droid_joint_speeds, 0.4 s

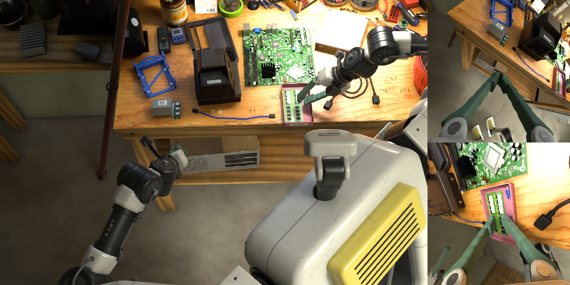R joints 143 93 -117 136 -52 -8 -4, 466 -389 945, 47 34 -82, -58 -58 -57, 13. L joints 103 35 -68 118 -65 -27 -42, 604 48 993, 46 -53 -71, -44 -83 33, 0. Torso joints 402. Camera -35 404 2258, 40 -31 -86, -70 -71 -7

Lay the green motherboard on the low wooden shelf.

[0.14, -0.19, 0.31, 0.01, -0.45, 0.18, 0.54, 0.81, 0.00, 0.00, 0.00, -0.01, 0.00, 0.00, -0.01, 1.00, 0.000]
